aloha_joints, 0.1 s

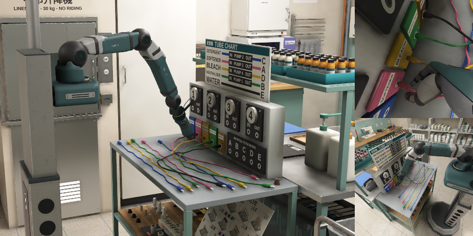R joints -19 76 77 1 130, 687 227 53, 52 66 -55, 1 -64 -77, 9, tips 15 30 124, 15 64 126, 7 43 69. Torso joints 880. Camera -388 -2023 707, 40 89 -22, 91 -41 0
[-0.323, 1.329, 1.336, 0.023, 2.269, 0.10, 0.015, 0.030, 0.124, 0.015, 0.064, 0.126, 0.007, 0.043, 0.069, 0.880]

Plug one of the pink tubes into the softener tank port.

[-0.323, 1.329, 1.335, 0.025, 2.270, 0.09, 0.015, 0.031, 0.124, 0.015, 0.062, 0.125, 0.007, 0.043, 0.073, 0.880]
